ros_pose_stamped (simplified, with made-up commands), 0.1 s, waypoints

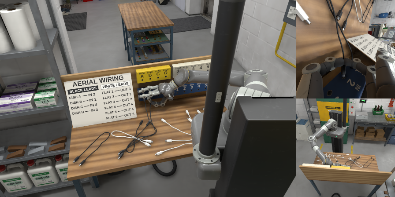R 571 379 77, -15 78 -60, -12 59 80, 0, tips 0 -16 159, 30 101 174, 0 4 161, -30 95 176. Base. Camera -558 301 944, 80 7 -59, 5 -100 -4
pose: {position: {x: 0.5711, y: 0.3795, z: 0.0773}, orientation: {x: 0.085, y: -0.891, z: -0.444, w: 0.040}}
gripper: {position: 0.0000}
thumb: {thumb_x: 0.0000, thumb_y: -0.0162, thumb_z: 0.1587}
index: {index_x: 0.0303, index_y: 0.1013, index_z: 0.1744}
middle: {middle_x: 0.0000, middle_y: 0.0036, middle_z: 0.1609}
ring: {ring_x: -0.0303, ring_y: 0.0945, ring_z: 0.1765}
base: {forward: 0.0000, left: 0.0000, turn_left: 0.000}

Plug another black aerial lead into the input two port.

pose: {position: {x: 0.5807, y: 0.3736, z: 0.0822}, orientation: {x: 0.081, y: -0.891, z: -0.446, w: 0.022}}
thumb: {thumb_x: 0.0000, thumb_y: -0.0031, thumb_z: 0.1501}
index: {index_x: 0.0303, index_y: 0.1077, index_z: 0.1698}
middle: {middle_x: 0.0000, middle_y: -0.0171, middle_z: 0.1453}
ring: {ring_x: -0.0303, ring_y: 0.0942, ring_z: 0.1766}
base: {forward: 0.0005, left: 0.0000, turn_left: 0.000}
